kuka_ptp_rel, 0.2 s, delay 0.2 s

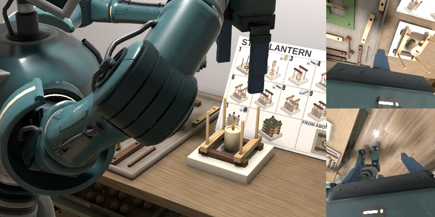R joints 158 55 -114 102 -45 115 -131, 312 -279 507, 0 0 -100, 0 -100 0, 110. L joints 87 70 -87 104 89 -90 76, 434 364 180, -1 1 -100, 67 -74 -1, 0. Torso joints 442. Base. Camera 17 -953 799, 23 87 -44, 96 -26 -1

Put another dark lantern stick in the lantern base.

L: PTP_REL {A1 -2.56, A2 7.03, A3 -0.61, A4 0.91, A5 -0.45, A6 2.98, A7 -6.54}
